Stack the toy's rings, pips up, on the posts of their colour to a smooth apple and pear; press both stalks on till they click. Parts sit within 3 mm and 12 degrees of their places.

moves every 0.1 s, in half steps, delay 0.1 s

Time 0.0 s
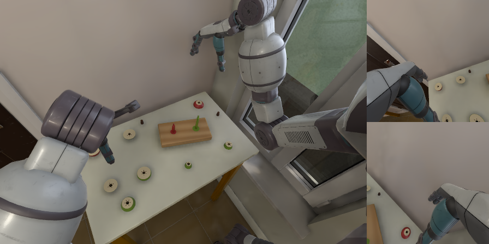C553 R530609414500600500428500569119t521486652i530630654m506630655e597648357 L445618322500600500572500431119t522514652i530370654m506370654e427608203

hold
Li499500500m500502500
Li497500500m500524498
Li495500500m500553482
Li493500499m502566454
Lm503549449
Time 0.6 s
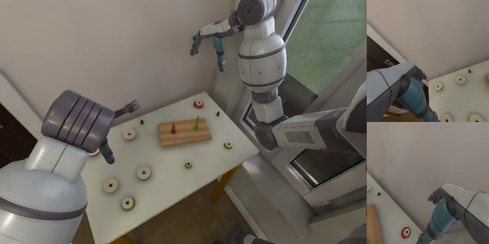C553 R530609414500600500428500569119t521486652i530630654m506630655e597648357 L445618322500600500572500431102t522514652i526371653m506411645e427608203

Lm502522463
hold
Lm500502492
Li500501500m500500494
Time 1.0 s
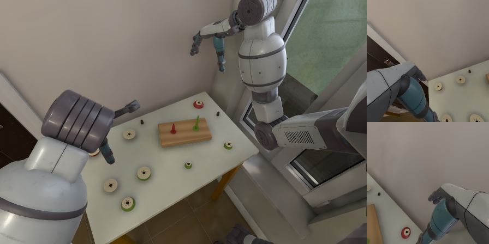C553 R530609414500600500428500569119t521486652i530630654m506630655e597648357 L445618322500600500572500431083t522514652i522374654m508446598e427608203

Lt500497501i500504501
L501500503500502500500t500493501i500506500
L502500510501508498500t500490501i499506499
L503500520500514496500t499489501i499507499
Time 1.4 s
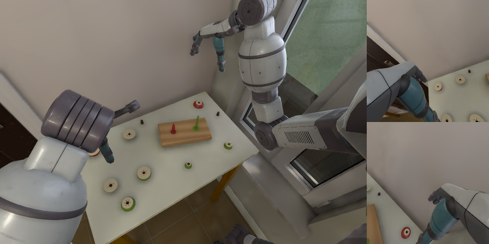C553 R530609414500600500428500569119t521486652i530630654m506630655e597648357 L445618322500600500572500431077t522511653i522381656m508445593e427608203

L504500531501522494500t500490500i500508499
L505500541504528493500t500490500i500509500
L506504548503532490500t500489500i500510496
L505510550504534488500t500491499i501510490
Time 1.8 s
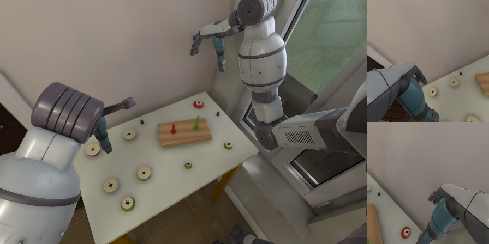C553 R530609414500600500428500569119t521486652i530630654m506630655e597648357 L446618328504600501560498420058t522497653i522391655m508445593e427608205

L505524550504536488500t500490493i500506492
L507542551504536488500t502490487i501504492
L507562551506536489500t502492494i500502500
L507578551506536489500t500490502i502513493m500500497
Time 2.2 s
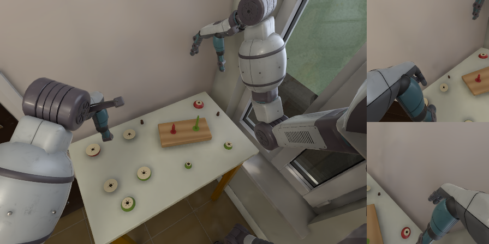C553 R530609414500600500428500569119t521486652i530630654m506630655e597648357 L448623339512599500537495407039t522483647i522402645m508445593e427610210

L509586552504536488500t500500499i501501496m501500500
L507590551504534488500t500499497i500500501
L507590551505534491500t500493494i500503502m500500498
L507592551505534491500t500502495i500498499m500500501
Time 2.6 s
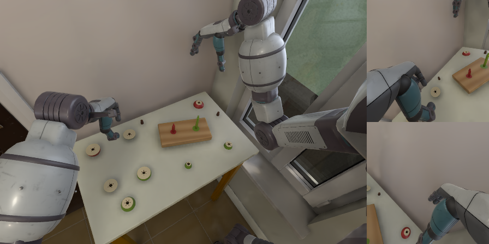C553 R530609414500600500428500569119t521486652i530630654m506630655e597648357 L450643352520598497507496400032t523478644i523406643m509445593e431616216

L507588551503534490500t499500500i500501498m499500500
L508586549503534490500t500497500i501504497m500500497
L507572542505530491500t500503498i499497499m500500501
L507560533504522493500
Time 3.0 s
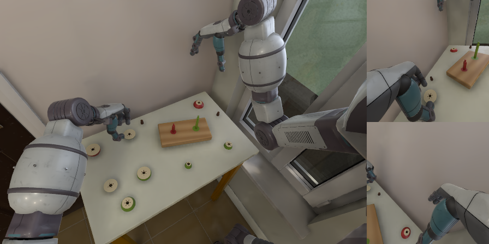C553 R530609414500600500428500569119t521486652i530630654m506630655e597648357 L451662362526596493481498402026t522475642i524411640m508445590e436621227

L504538522502514496500i499494501
L502520513501508498500
L500508504
hold
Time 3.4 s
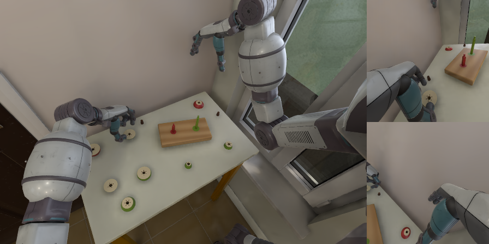C553 R530609415500600500428500569119t521486652i530630654m506630655e597648357 L452669367528596491471500404034t523480639i523404641m509446593e439623235

hold
hold
L500502500
L501508498e497496496
L500520496
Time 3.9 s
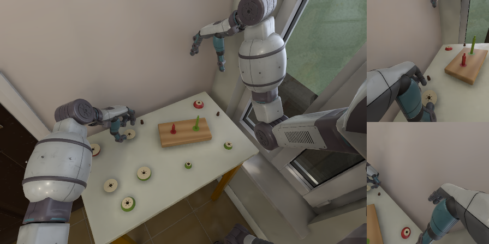C553 R530609414500600500428500569119t521486652i530630654m506630655e597648357 L452669367528596492472500404034t523480639i523404641m509446593e439624235

L499528497
L501536498
L500532500
L500522500
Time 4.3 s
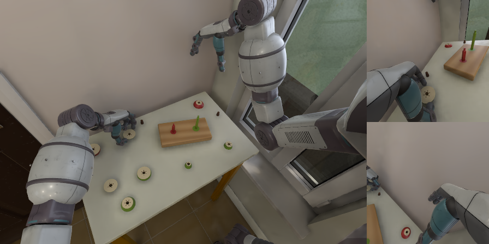C553 R530609414500600500428500569119t521486652i530630654m506630655e597648357 L452676366528596491472500404034t523480639i523404641m509446593e440625235

L500512500
hold
Lt500497496i500501497
Lt501494495i501504495
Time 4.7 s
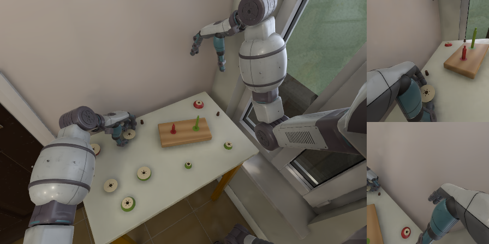C553 R531609414500600500428499569119t521486652i530630654m506630655e597648357 L452677366528596492472500404034t523480638i523404641m509446593e441625235

Li501505495
Li501505498
Lt500502502i500500501
Lt499500502i500502500m500500498
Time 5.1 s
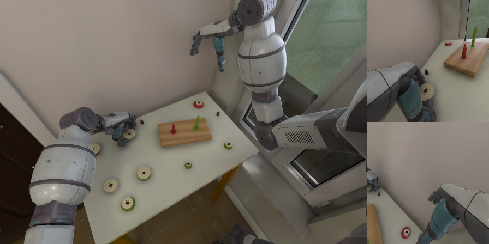C553 R530609415500600500428500569119t521486652i530630654m506630655e597648357 L452678366528596492472500404028t524475634i524408636m509446593e441626235

Lt500497501i501504499m500501496
Lt500495500i501505499
Lt501495499i501504498m500500496
Lm500500496
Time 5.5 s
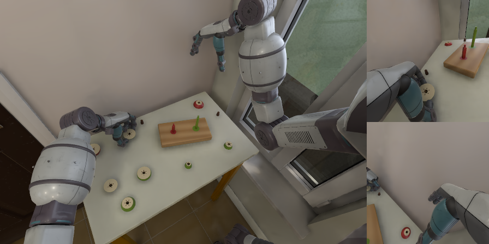C553 R530609414500600500428500569119t521486652i530630654m506630655e597648357 L452678366528596492472500404027t524475636i525409636m509446590e441625235

Lt500495498i500505498m500500496
Lt500494496m500500496
Lm500500496
hold
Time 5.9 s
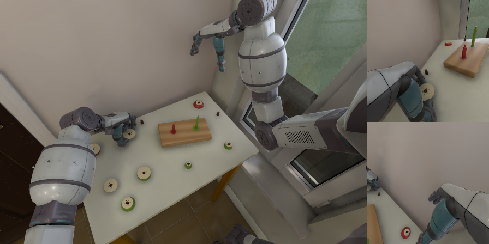C553 R530609414500600500428500569119t521486652i530630654m506630655e597648357 L452678366528596492472500404026t524475634i525409635m509446585e441626235

Lm500500496
L500496500
L502488501
L508478502500502500500m500498498
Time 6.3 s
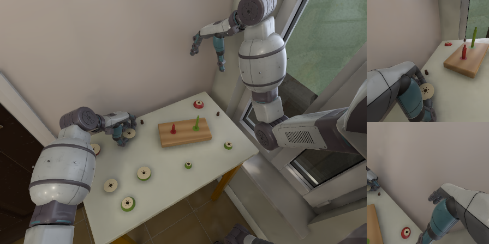C553 R530609414500600500428500569119t521486652i530630654m506630655e597648357 L452678366528596492472500404026t524474633i525409635m509446580e441625235

L521466502500504500500
L534454504500508500500
L551446507500512500500
L568442509500514500500
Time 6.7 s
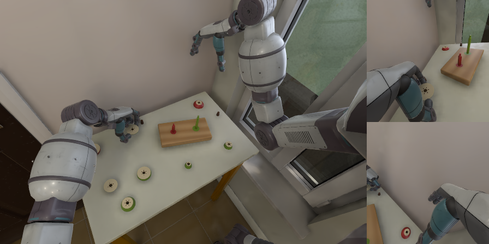C553 R530609414500600500428500569119t521486652i530630654m506630655e597648357 L458669367527596491467500405026t524473633i525409635m509444578e440624236

L578442510500516500500
L584442513498518499500
L586444512498518499500
L587448510499518497500e503490542
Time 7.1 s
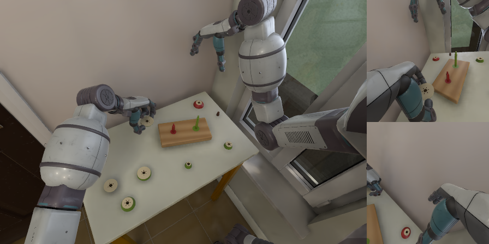C553 R530609414500600500428500569119t521486652i530630654m506630655e597648357 L473658369526596488458500409027t524473633i525409635m509444578e440622241

L587456510501518498500
L586464512500518500500
L586478512498518499500
L586488512499518497500
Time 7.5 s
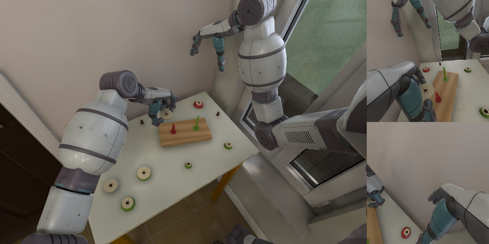C553 R530609414500600500428500569119t521486652i530630654m506630655e597648357 L494648371524596484444500417026t524473633i525409635m509444578e441621251

L587496510501518498500
L585498511500518500500i501506498
L580500511500516500500t501497500
L572500509501514498500
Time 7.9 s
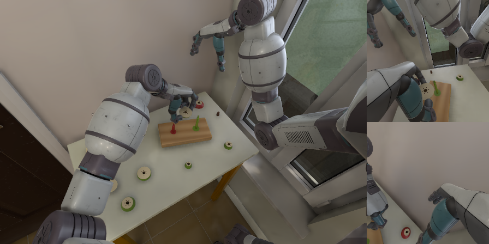C553 R530609414500600500428500569119t521486652i530630654m506630655e597648357 L513647373521596480434500425026t524473633i525409635m509444578e447622261

L556500505501512498500
L538500505500508500500
L523500503500504500500
L511500501
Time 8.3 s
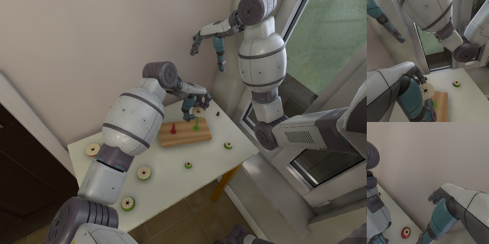C553 R530609415500600500428500569119t521486652i530630654m506630655e597648357 L523647374520596479428500430027t525474633i525409635m509444578e452623268

hold
hold
hold
L500502500
L497506501500498500500
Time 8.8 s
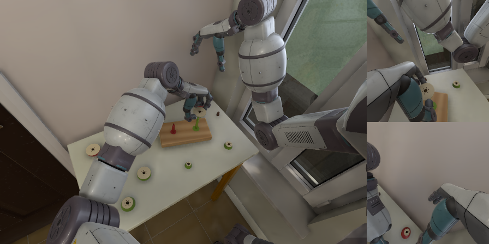C553 R530609414500600500428500569119t521486652i530630654m506630655e597648357 L524647375520596479428500431027t525474633i525409635m509444578e453624269

L497512501
L498516499500498500500
L500518500
L500518500
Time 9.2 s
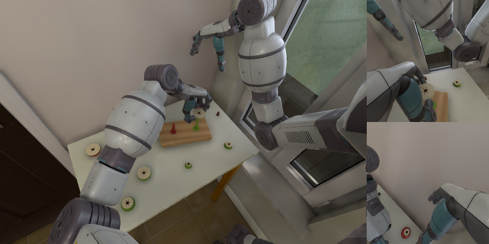C553 R530609414500600500428500569119t521486652i530630654m506630655e597648357 L524650375521596479429500430027t525474633i525409635m509444578e453624268

L499520502
L497524501
L500534500
L500546500t500494499i501504500
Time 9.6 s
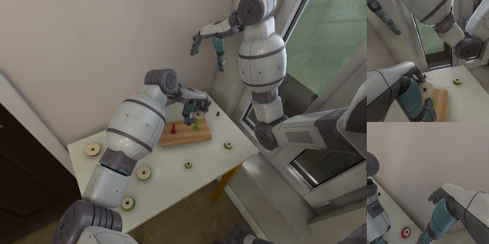C553 R530609414500600500428500569119t521486652i530630654m506630655e597648357 L524655375520596479429500430023t525472633i525413634m509444578e454626267

L501554498i500504500
L501554498t499501501i499497502m500502516
L501550498i499496501m500501518e507512490
L500540500m500500517e504508493
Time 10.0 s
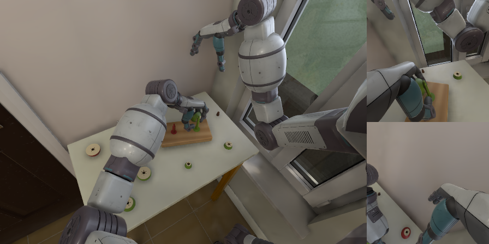C553 R530609414500600500428500569119t521486652i530630654m506630655e597648357 L524666375521596479429500430018t525469633i525414635m509446586e456630264

L500528500t500502500
L502518501t500502500i500499500
L500508500t500505500i499495500m499500503
Lt500506502i499493502
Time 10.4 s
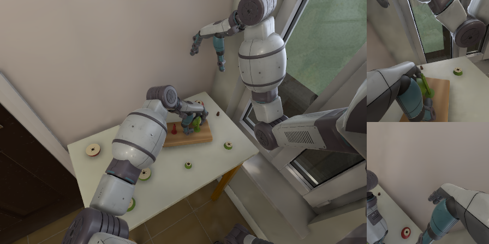C553 R530609414500600500428500569119t521486652i530630654m506630655e597648357 L524671375521596479429500430023t524472633i525411635m509445598e458631264

Li499493502m500500501
L500502500i499495503m500500499
Lt499502501i499496502m500500494
Lt499502501m500500494
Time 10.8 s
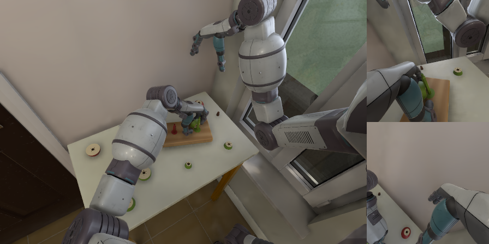C553 R530609414500600500428500569119t521486652i530630654m506630655e597648357 L524671375521596480429500430030t524476635i524406636m508446599e457631263

hold
L500504500
hold
hold
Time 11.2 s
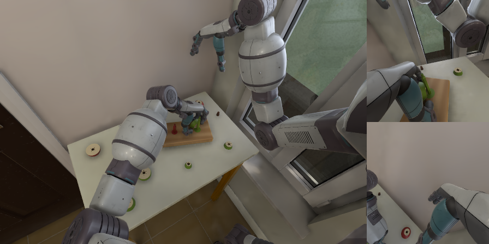C553 R530609414500600500428500569119t521486652i530630654m506630655e597648357 L524671375521596480429500430031t524477635i524405637m508446594e457631263

Li500498501
Lt500502501
L498502499i500499501
L498498499500502500500
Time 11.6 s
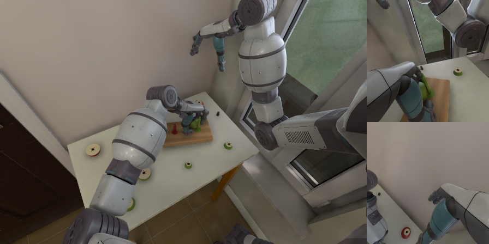C553 R530609414500600500428500569119t521486652i530630654m506630655e597648357 L524671375521596480429500430032t524477635i524405637m508446594e457631263

L500494500500506500500t499504505i498496506
L498488504500510500500t498503504
L497486505500512500500t498501502i499498504
L495488509498514499500t499499501
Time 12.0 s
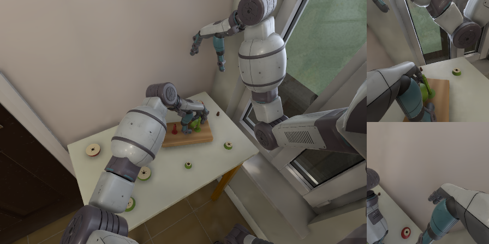C553 R530609414500600500428500569119t521486652i530630654m506630655e597648357 L523669375519596479425501433037t523481639i523401643m508446593e457630265

L495492509498512499500i501502499
L493494510500510500500t501500501
L494498506t501500500
hold
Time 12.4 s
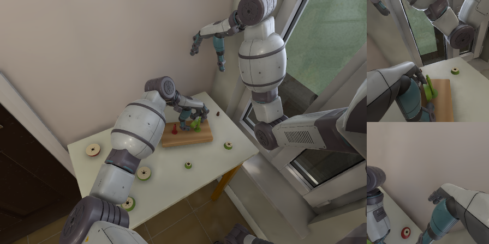C553 R530609415500600500428500569119t521486652i530630654m506630655e597648357 L522667377518596477420501440035t523480640i523403642m508446593e457627269

hold
Lt500499497i500502497
Lt501495493i501505493
Li501505494
Lt501496496i501504496
